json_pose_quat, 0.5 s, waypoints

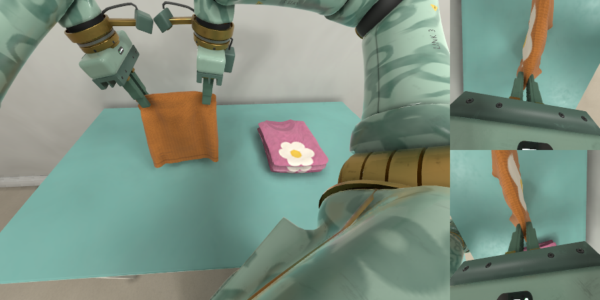R 486 -243 260, 23 3 -97, 77 -61 16, 8. L 576 -124 258, 2 -23 -97, -78 61 -16, 8. Base. Head -41 49. Camera 199 -52 451, 50 -44 -75, -66 -75 0
{"right": {"position": [0.486, -0.243, 0.260], "rotation": [0.037, 0.891, 0.439, 0.111], "gripper": 0.008}, "left": {"position": [0.576, -0.124, 0.258], "rotation": [0.043, 0.427, -0.897, 0.109], "gripper": 0.008}, "base": [0.000, 0.000, 0.000], "head": [-0.719, 0.849]}

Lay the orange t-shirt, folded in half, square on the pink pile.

{"right": {"position": [0.485, -0.242, 0.300], "rotation": [0.057, 0.888, 0.439, 0.120], "gripper": 0.005}, "left": {"position": [0.575, -0.123, 0.299], "rotation": [0.031, 0.424, -0.896, 0.130], "gripper": 0.006}}
